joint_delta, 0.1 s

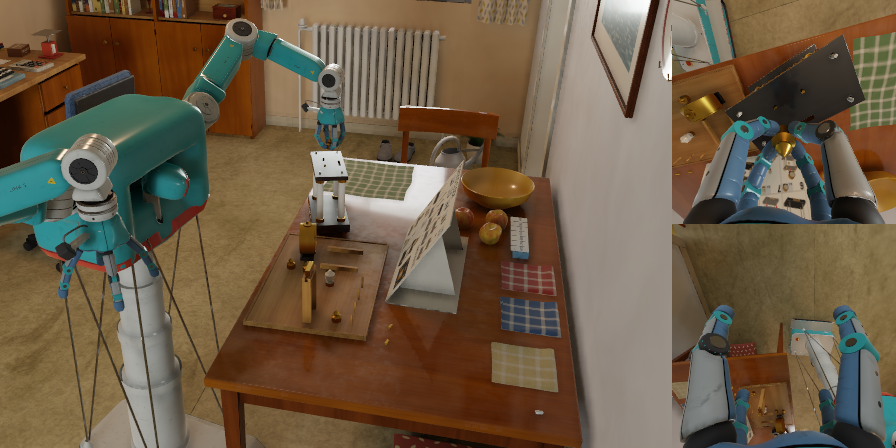R joints 87 101 -59 100 112 -110 -116, 360 -482 1209, -1 0 -100, -76 65 1, 126, tips 0 -73 123, 72 0 123, 0 72 123, -72 0 123. L joints 44 121 -66 100 -65 68 123, 278 633 1021, -1 -1 -100, -67 74 0, 19, tips 0 16 122, 16 0 122, 0 -16 122, -16 0 122. Torso joints 477. Base. Camera 1064 -1227 1847, -33 81 -48, 92 39 2

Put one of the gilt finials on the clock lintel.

L470480491365541517639485t500487494i483500491m500517491r517500492
